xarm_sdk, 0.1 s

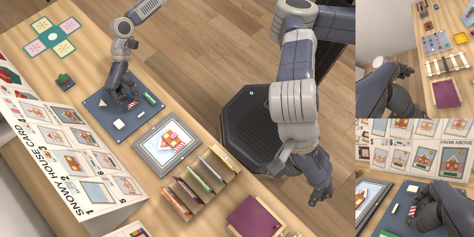R 581 -327 36, 5 64 -76, 100 -8 0, 14, tips 15 26 125, 15 67 126, 6 43 73, -10 40 65, -21 39 59. L 554 195 276, 19 -12 -98, 20 -97 16, 96, tips 15 12 123, 21 -106 124, 4 -106 125, -13 -107 122, -28 -104 102. Camera 812 142 922, -30 -32 -90, -68 73 -3
right.set_servo_cartesian([580.5, -326.9, 36.0, -180.0, -40.2, 85.7])
right.set_gripper_position(125)
right.move_thumb(15.3, 26.3, 124.8)
right.move_index(15.3, 67.5, 125.8)
right.move_middle(6.0, 43.3, 73.3)
right.move_ring(-10.1, 40.2, 64.9)
right.move_little(-21.3, 39.1, 58.9)
left.set_servo_cartesian([554.1, 194.9, 276.4, 170.9, -9.0, 13.4])
left.set_gripper_position(850)
left.move_thumb(15.0, 12.0, 123.1)
left.move_index(21.1, -105.7, 124.2)
left.move_middle(4.0, -106.2, 125.3)
left.move_ring(-12.6, -106.9, 121.5)
left.move_little(-28.2, -104.4, 102.2)

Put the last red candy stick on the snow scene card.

right.set_servo_cartesian([581.0, -326.6, 37.9, -180.0, -40.2, 85.7])
right.set_gripper_position(0)
right.move_thumb(15.4, 37.3, 121.8)
right.move_index(16.3, 57.5, 122.8)
right.move_middle(6.0, 43.2, 70.9)
right.move_ring(-10.1, 40.2, 61.9)
right.move_little(-20.5, 39.1, 56.5)
left.set_servo_cartesian([554.2, 194.7, 276.5, 170.9, -9.0, 13.4])
